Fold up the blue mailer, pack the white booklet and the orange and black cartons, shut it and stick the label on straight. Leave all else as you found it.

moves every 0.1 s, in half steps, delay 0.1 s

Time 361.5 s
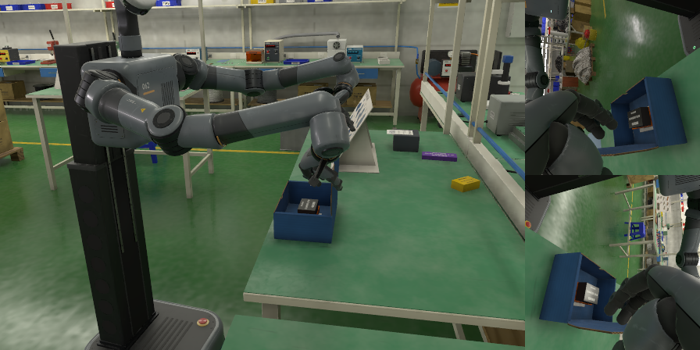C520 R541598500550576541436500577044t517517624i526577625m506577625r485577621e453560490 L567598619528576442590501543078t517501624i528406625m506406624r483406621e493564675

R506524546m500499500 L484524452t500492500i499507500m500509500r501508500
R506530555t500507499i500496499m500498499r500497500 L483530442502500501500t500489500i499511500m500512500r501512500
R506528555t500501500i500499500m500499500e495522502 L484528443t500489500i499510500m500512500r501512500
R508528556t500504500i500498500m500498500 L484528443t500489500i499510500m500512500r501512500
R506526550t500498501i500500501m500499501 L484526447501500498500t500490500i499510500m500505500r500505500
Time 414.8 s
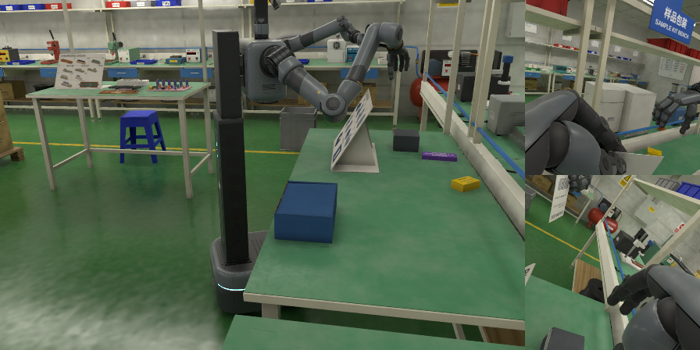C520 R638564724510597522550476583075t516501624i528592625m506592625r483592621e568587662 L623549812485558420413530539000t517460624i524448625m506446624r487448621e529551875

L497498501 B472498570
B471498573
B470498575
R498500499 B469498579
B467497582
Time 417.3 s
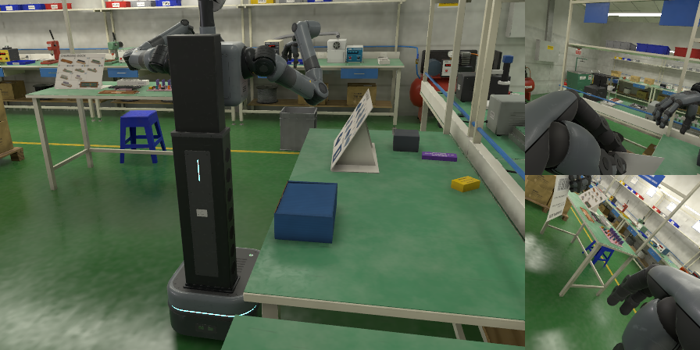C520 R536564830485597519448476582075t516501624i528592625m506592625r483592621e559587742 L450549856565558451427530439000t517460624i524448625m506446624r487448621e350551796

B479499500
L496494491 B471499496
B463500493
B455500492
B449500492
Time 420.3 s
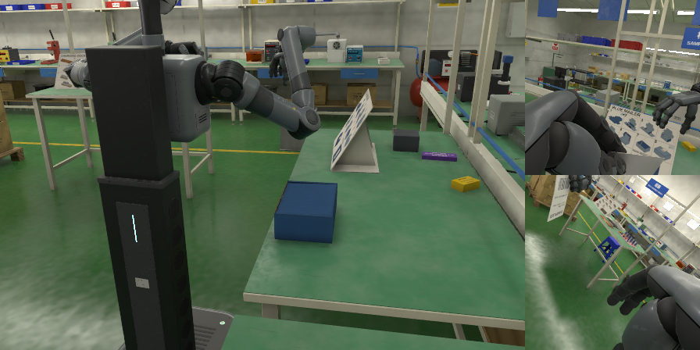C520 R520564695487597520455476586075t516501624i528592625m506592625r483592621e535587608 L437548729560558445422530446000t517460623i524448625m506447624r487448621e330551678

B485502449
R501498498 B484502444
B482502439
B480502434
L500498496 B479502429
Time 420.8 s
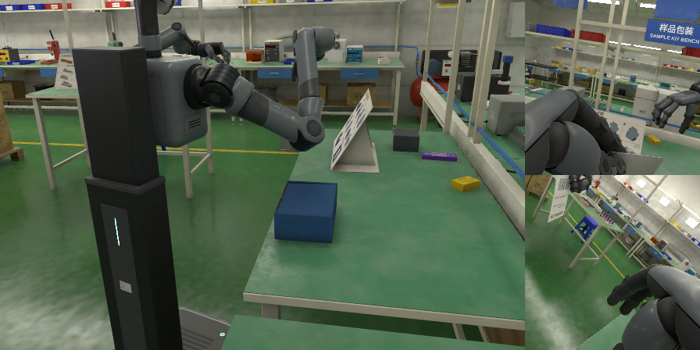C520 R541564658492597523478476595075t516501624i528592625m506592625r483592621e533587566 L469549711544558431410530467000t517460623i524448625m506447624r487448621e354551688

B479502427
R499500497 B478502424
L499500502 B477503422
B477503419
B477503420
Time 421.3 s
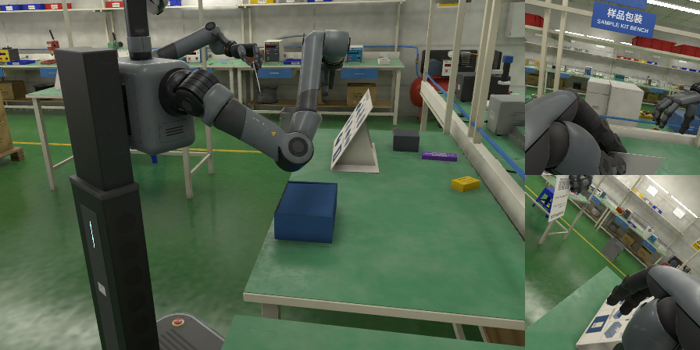C520 R552564611499597524504476597075t516501624i528592625m506592625r483592621e522587530 L497549682524558422405530493000t517460623i524448625m506447624r487448621e377551691

B477503421
B477503423
B478503425
B479502429
B480502432
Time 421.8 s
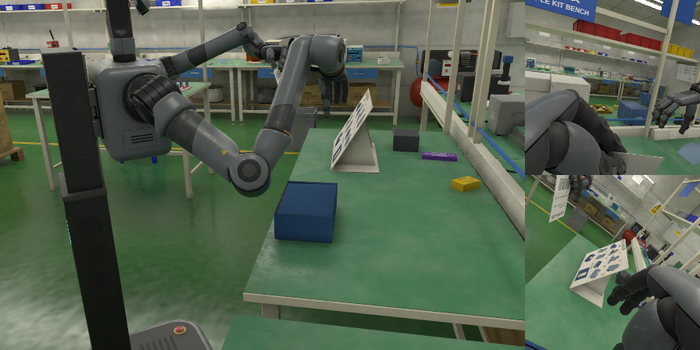C520 R548564552507597523536476590075t516501624i528592625m506592625r483592621e489587482 L520548637497558418408530525000t517460623i524448625m506447624r487448621e413551685

B481502435
B482502439
B484502445
L499500502 B486502451
B487502457
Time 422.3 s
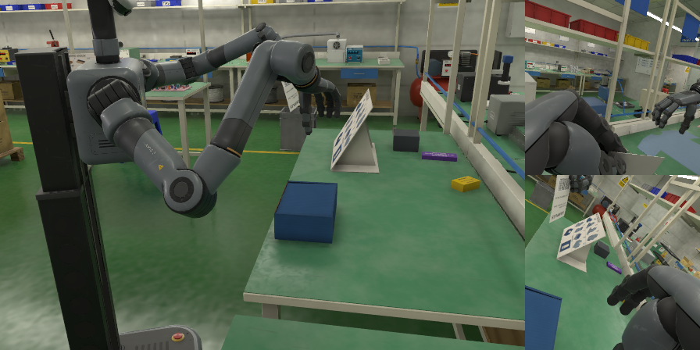C520 R535564516512597521555476580075t516501624i528592625m506592625r483592621e465587463 L525548605479558421416530544000t517460623i524448625m506447624r487448621e430551676

R502500505 B489502463
B491502470
B494501477
L500500504 B496501483
R503500504 L500500504500498500500 B498501491
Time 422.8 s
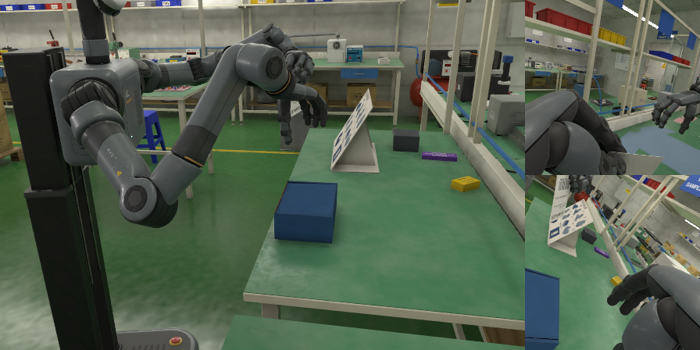C520 R524564498514597519564476573075t516501624i528592625m506592625r483592621e446587452 L525548587470558424422530554000t517460623i524448625m506447624r487448621e441551668

hold
hold
hold
L500500500
hold
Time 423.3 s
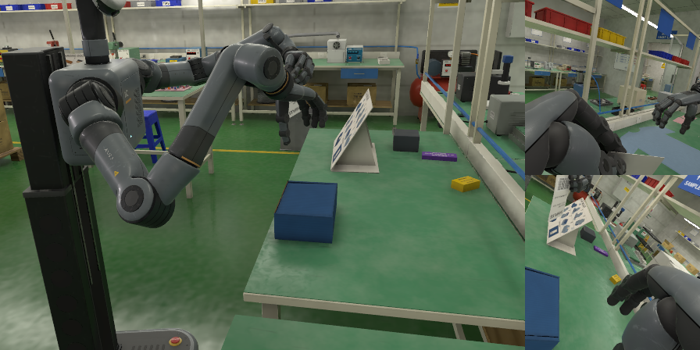C520 R523564497514597519565476572075t516501624i528592625m506592625r483592621e444587451 L525548587470558424422530554000t517460623i524448625m506447624r487448621e441551668

hold
hold
hold
R519534525497484501500t500502500m500498500r500498500 L506536488494492495500 B500500500
R537568550495468502500t500505500i500497500m500495500r500496500 L514574473489484490500
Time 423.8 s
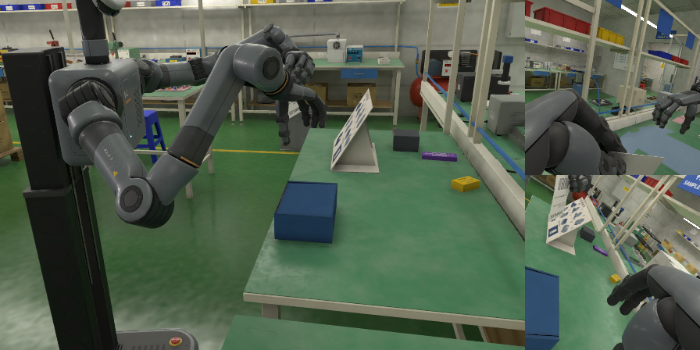C520 R524566499513597519562477575075t516501624i528592625m506592625r483592621e445587452 L526551585472557423421533552000t517460623i524448625m506447624r487448621e441553668

R547580562493464501500r500496500 L518592469488482489500
R545580561493464501500t500505500m500495500r500496500 L520590470487482486500e485552499
R543580560493462501500t500504500i500497500m500495500r500496500 L516590468487482486500e488556494
R542578558494464499500t500504500m500495500r500495500 L515588467487482486500e488564487
R542578558494464499500t500504500i500497500m500495500r500495500 L515590467486480488500e489570481
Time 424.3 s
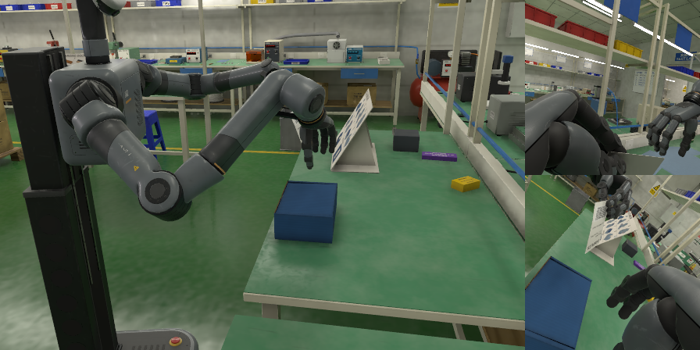C520 R536589515506599516532483593062t516508624i527588625m506584625r484585621e454587462 L531575576492549413419547534000t517460623i524448625m506447624r487448621e437569667

R543578560493464501500t500504500i500497500m500495500r500495500 L518588469486480488500t502488496i499511495m500502499r500501500
R543578560493464501500t500504500m500495500r500495500 L517590471487482486500
R544578559494464499500t500504500i500497500m500495500r500495500 L517588471488482487500
R541576555494466499500t500504500i500497500m500495500r500495500 L516584470488482489500
R538570553494468499500t500504500i500497500m500495500r500495500 L515578472488482489500
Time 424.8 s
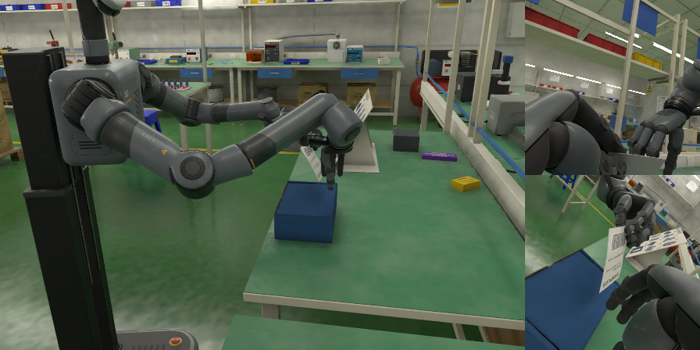C520 R547608530500599512501488599051t517513624i527584625m506577625r485578621e465582476 L536596568511539409420559516000t517461624i524449624m506447624r487448622e434587659

R525546535496478500500t500504500i500497500m500495500r500495500 L507556481492488494500e484556452
R511518514t500504500i500496500m500495500r500495500 L502524492
Rt500504500i500496500m500494500r500494500
R499498497499500497500t500504500i500495500m500495500r500494500
Rt500504500i500495500m500494500r501494500
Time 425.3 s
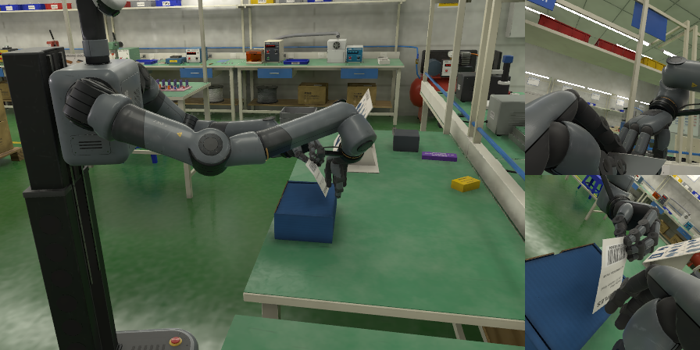C520 R551616536499600509488491599039t517519624i526579625m506569625r485570621e473573489 L537606564519534408422562507000t517461624i524449624m506447624r487448622e431600648

R500500500t500504500i499494500m500494500r501494500 Li499509496r500503499
Rt500504500i499494500m500494500r501494500
Rt500505500i499493500m500494500r501494500
Rt500505500i499493500m500494500r501494500
Rt500505500i499493500m500494500r501494500
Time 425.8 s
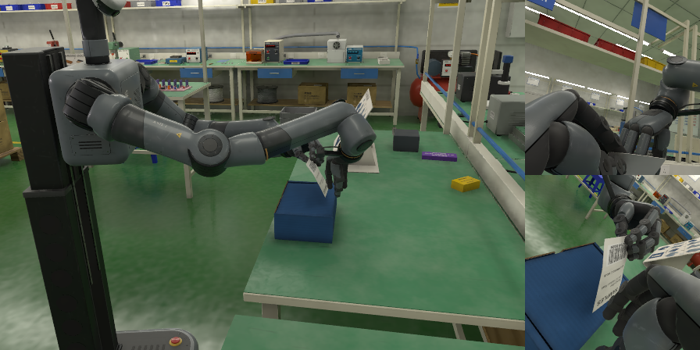C520 R551616536499600508488492599022t517526624i525568625m506559625r486560621e472574489 L537606564518534408422562507000t517461624i524449624m506447623r487449621e431600649

Rt500505500i499493500m500494500r501494500
Rt500505500i499493500m500494500r501494499
Rt500505500i499493500
Rt500506500i499492499
Rt500506500i499492499r500499500
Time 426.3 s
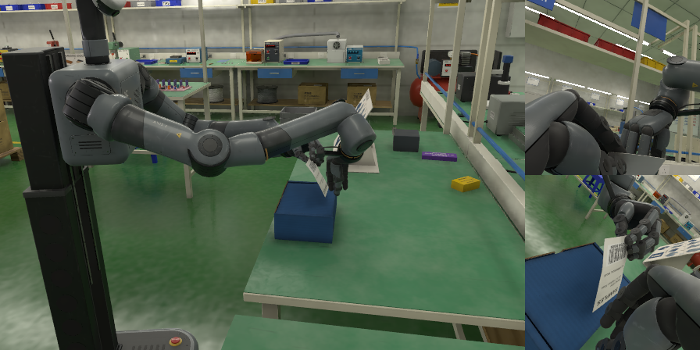C520 R551616536499600508488492599005t517533624i524558625m506552625r487552621e472574489 L537606564518534408422562507000t517461624i524449624m506447623r487449621e431600649

Rt500506500i499494500 L498510504498496495500
Rt500506500i500496500 L495528506496492491500
Ri500498499 L493536505497494492500
Rt501509497i500494497m500497498 L495532504498496495500
Rt502514495i499492497m500496498 L499526502
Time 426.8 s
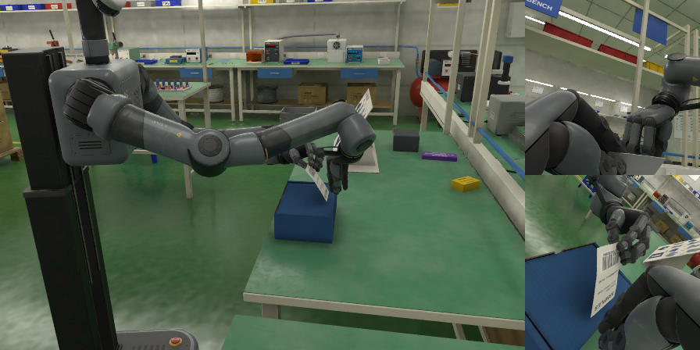C520 R551616536499600508488492599000t517540624i524552625m506551625r487552621e472574489 L536612565524531408425567503000t517461624i524449624m506447623r487449621e426607642

Rt502515494i499490497m500495498 L496524500
Rt501507497i500494498m500498499 L492518503
Rt501501500i500498499m500500499 L485520503
Rt501501499 L480522503
L478524504
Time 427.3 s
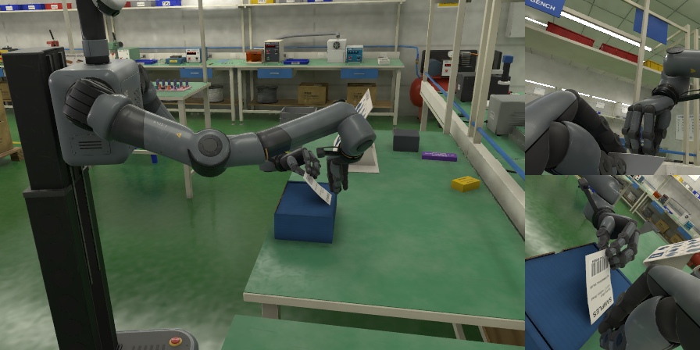C520 R551616536499600508488492599000t516541623i524551625m506550624r487552621e472574489 L534617566524531408425567502000t517461624i524449624m506447623r487449621e423609640

Rm500499500 L478526504
L480526503e482506500
L483526503
L485524503
L487522503
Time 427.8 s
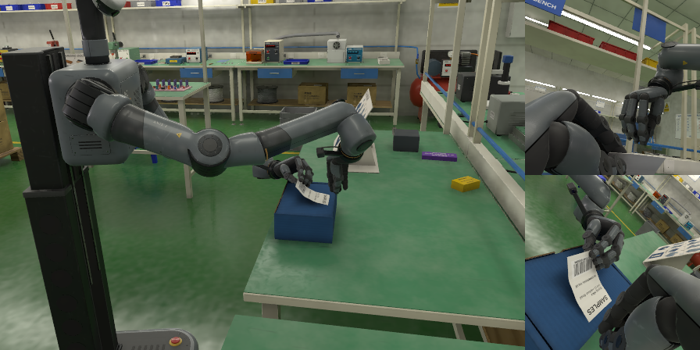C520 R551616536499600508488492599000t516540623i524551625m506550624r487552621e472574489 L528625567524530408426567502000t517461624i524449624m506447623r487449621e417612639

L490522502
L493516501
hold
hold
hold
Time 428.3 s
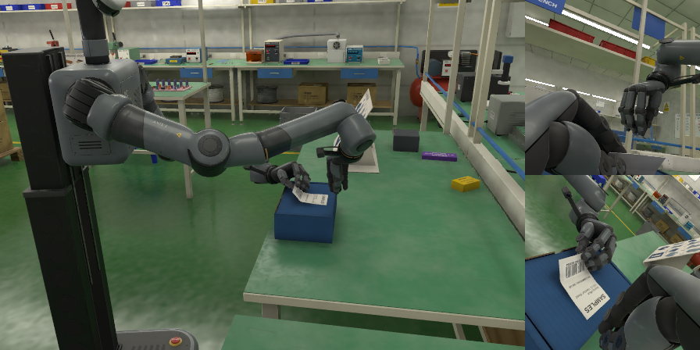C520 R551616536499600508488492599000t516540623i524551625m506550624r487552621e472574489 L527628567524530408426567502000t517461624i524449624m506447623r487449621e416613637

L498500495
L497500489502502501500
R499500502
R496504507
R492512525
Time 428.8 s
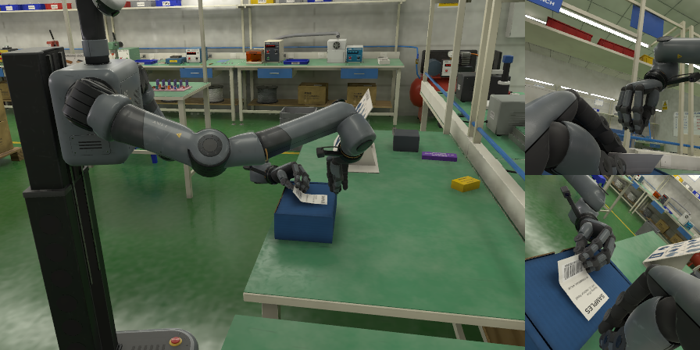C520 R551616536499600508488492599000t516540623i524551625m506550624r487552621e472574489 L526628566523531408425566503000t517461624i524449624m506447623r487449621e416613638

R488518541
R482522552
R481526555502502501500t501504499i500497499
R483526554
R483528550
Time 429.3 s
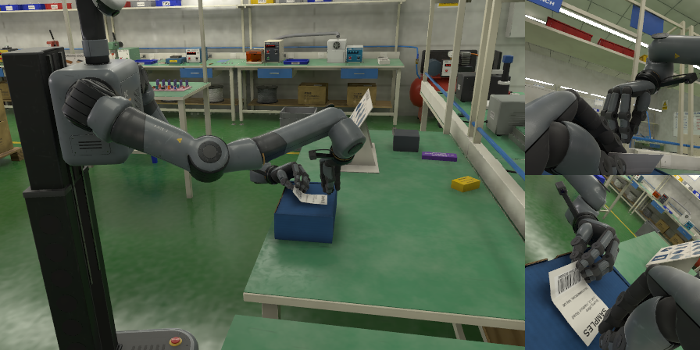C520 R547622548499600509489491599000t517540623i524551625m506550624r487552621e471578492 L526628566523531408425566503000t517461624i524449624m506447623r487449621e416613638

R487528538500500500500
R490528524t500503499i500498499 Lt503488496
R495528513
R495526509
R497516505
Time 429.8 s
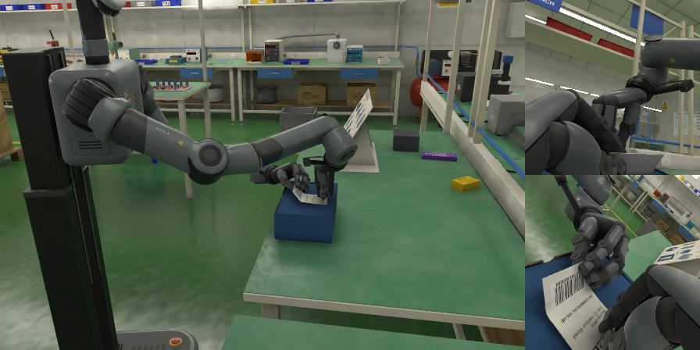C520 R544630556499600509489491599000t516540623i524552625m506550624r487552621e469582497 L526628566523531408425566503000t517461624i524449624m506447623r487449621e416613638

hold
Rt502512496i499493498m500497499 L498500499
Rt503522491i499487495m500494497
Rt504526488i499484493m500493496 L500500500
R498504499t503518492i499489495m500495497
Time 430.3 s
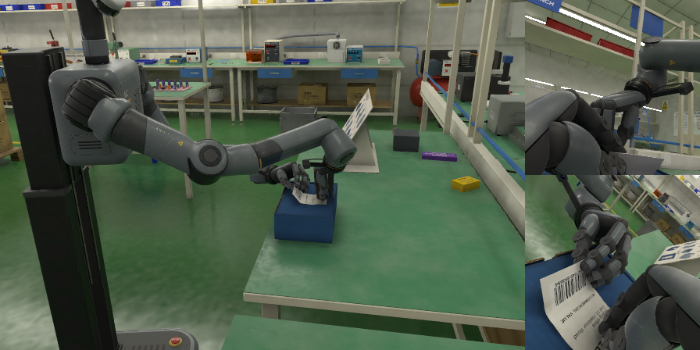C520 R544631557499600509489491599000t516543622i524551625m506550624r487552621e469582497 L526628566524531408425566504000t517461624i524449624m506447623r487449621e416613638

R498506499t502509496i499494497m500498499 Lt502490497i499508497
R500506500t503517492i499489495m500495498 Lt503489497
R500506500t504523488i499485492m500493496 Lt503488496i499509496r500503499
Rt504523489i499484493
R500508500
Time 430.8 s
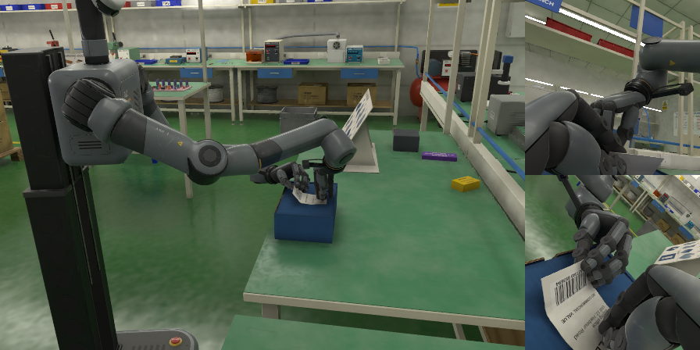C520 R544631557499600509489491599000t516544621i524551624m506550624r487552621e469582497 L526628566524531408425567504000t517461624i524449624m506447623r487449621e416613638

Ri499484493
hold
Rt505523489
hold
hold
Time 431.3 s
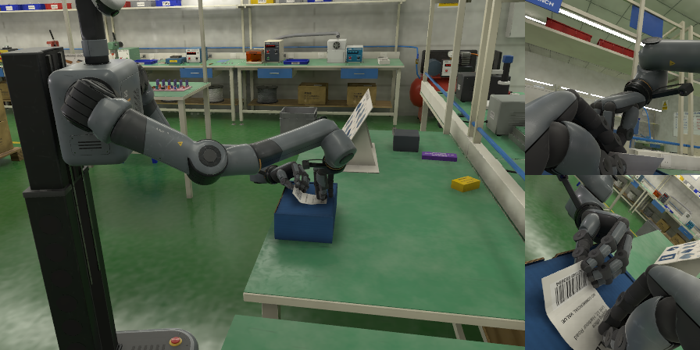C520 R544631557499600509489491599000t516545622i524551624m506550624r487552621e469582498 L526628566524531408426567504000t517461624i524449624m506447623r487449621e416613638

L502498501t501494498i500505498r500502499
L503496499t500501500i500501500m500501500r500501500
L504496500i500499500m500499500r500499500
L504496500t500502500i500498500m500498500r500497500
L506496501t500502500i500497500m500496500r500496500
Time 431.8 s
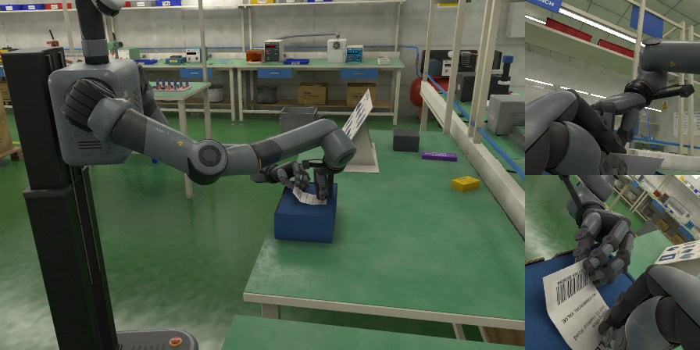C520 R544631557499600509489491599000t516545622i524551625m506550624r487552621e469582498 L527627566523531408425566504000t517463624i524447625m506447623r487448621e417613638

L506496501t500503500i500497500m500496500r500496500
L504496500t500508500i501491500m500491501r499490500
Lt500508499i501491500m500493501r499493499
L503500499t500508499r499493500
hold
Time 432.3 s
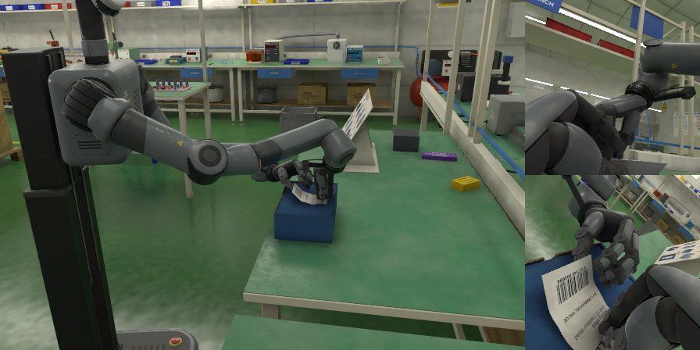C520 R544631557499600509489491599000t516545622i524551625m506550624r487552621e469582498 L527626566523531408425566504015t517470623i525438624m506438624r486439621e417612638

L502500501
hold
L499500502t500499500
L491502509
L482502518t501498500
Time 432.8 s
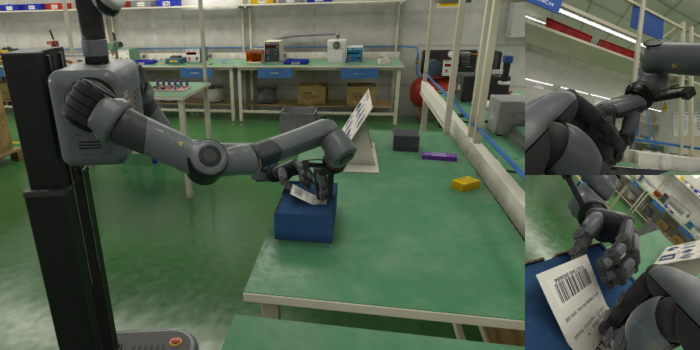C520 R544631557499600509489491599000t516545622i524551625m506550624r487552621e469582498 L527626566524531408425566504020t516473623i525437625m506437624r486436621e417612638

R499508497 L477500524t501498501
L474500525t502498501
L469498525t502498501
L466498523t503498500
L454500519e457496523
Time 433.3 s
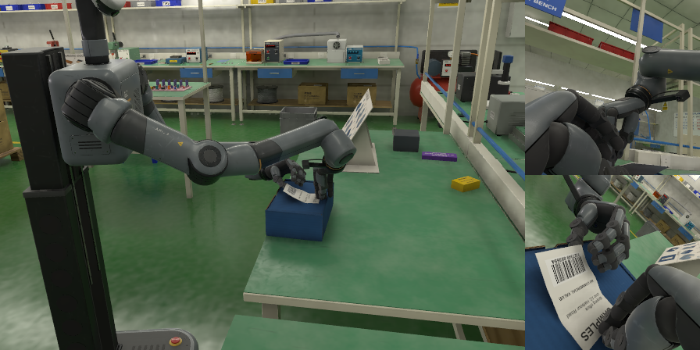C520 R544631557499600510489490599000t516545622i524551625m506550624r487552621e469582497 L520626572524531408425566503017t516470624i525437625m506437624r486436621e409613642

L443500518e448494523
L439502514t500500499e442494517
R502508496 L443500511t499500500e446496513
L465500507e467498508
R502510496 Le490500502
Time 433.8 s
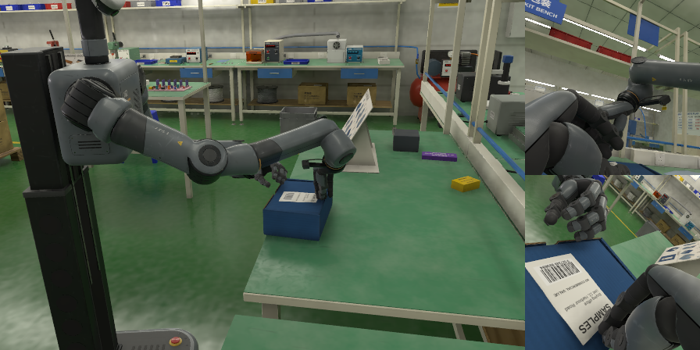C520 R544631557499600509489491599000t516545622i524551625m506550624r487552621e469582498 L506626576524531408425566503016t517469623i525437625m506437624r486436621e397611646

Rt504516493i499488494m500495497
Rt502508497i499493497m500497499
Rt501500499i500498499m500500501 L503502499
Rt501497500i500499500m500500501
Rt502508497i499493498m500497499 L504502497
